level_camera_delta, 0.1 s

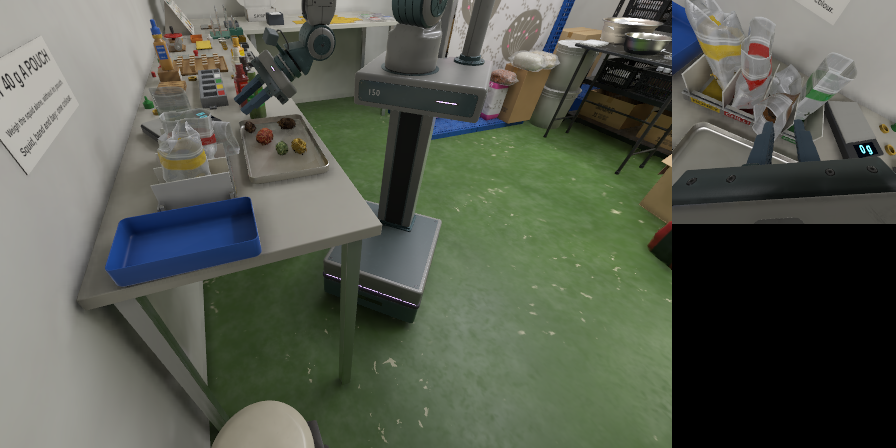R -220 268 738, -80 55 -25, -54 -46 71, 24. Base. Camera 1236, 0 66 75, 100 0 0

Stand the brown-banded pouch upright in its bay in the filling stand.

R501525500491510512500 B500500500
